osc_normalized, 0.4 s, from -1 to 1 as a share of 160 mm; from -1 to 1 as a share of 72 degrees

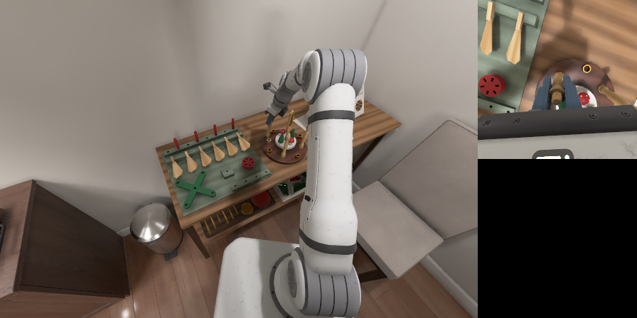R 714 95 165, 14 22 -96, 85 -53 0, 17. Camera -2 159 776, 61 7 -79, 12 -99 0

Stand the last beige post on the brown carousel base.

[-0.003, -0.051, -0.041, -0.004, 0.000, -0.004, 0.83]
